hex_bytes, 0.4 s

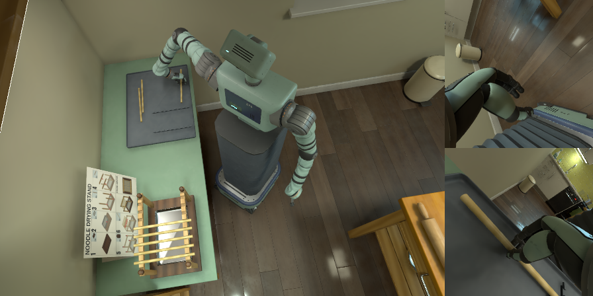R -362 1473 1141, 0 100 0, 99 0 13, 7, tips 13 28 106, 18 47 105, 3 47 106. L 326 1744 483, -35 92 20, -91 -28 -30, 30, tips 13 -18 104, 17 -61 105, 3 -60 105. Base. Camera 2300, -6 91 41, 100 6 0

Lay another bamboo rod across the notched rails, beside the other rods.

7F77FF68E800800800FFF7F67F4806800800800800800800800800800800800800A1B800800800800800800800800800800800800
